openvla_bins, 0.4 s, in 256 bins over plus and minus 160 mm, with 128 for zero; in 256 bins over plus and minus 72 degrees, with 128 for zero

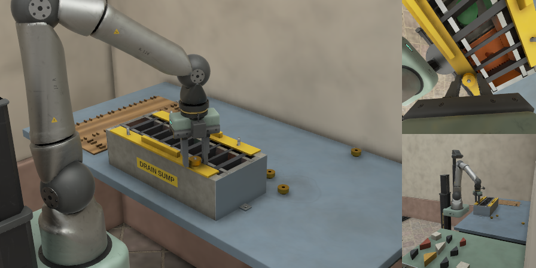R -14 62 1426, 2 91 42, 96 -13 25, 37. Base. Camera 777, -2 -91 -42

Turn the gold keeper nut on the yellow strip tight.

128 128 128 127 49 92 86 128 128 128
